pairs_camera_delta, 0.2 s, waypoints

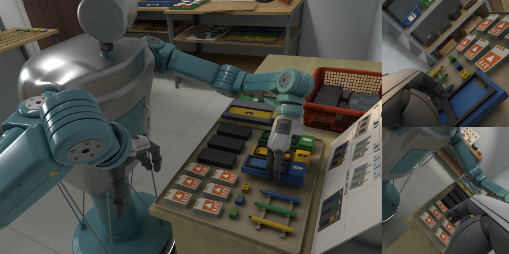R -97 107 530, 9 84 53, 33 -53 78, 96, tips 15 -12 123, 21 106 124, 4 106 125. L 223 105 766, 10 84 54, 42 -53 74, 52, tips 15 -13 124, 21 -79 125, 4 -80 125. Base. Camera 1317, -9 -84 -54

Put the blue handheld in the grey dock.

R: position x=+0 y=+0 z=+0 thumb thumb_x=+0 thumb_y=+0 thumb_z=+0 index index_x=+0 index_y=+0 index_z=+0 | L: position x=-5 y=-41 z=+8 grip=-14 thumb thumb_x=+2 thumb_y=-33 thumb_z=-8 index index_x=-1 index_y=+22 index_z=-5 middle middle_x=+0 middle_y=+13 middle_z=-3 | base forward=+0 left=+0 turn_left=+0.0
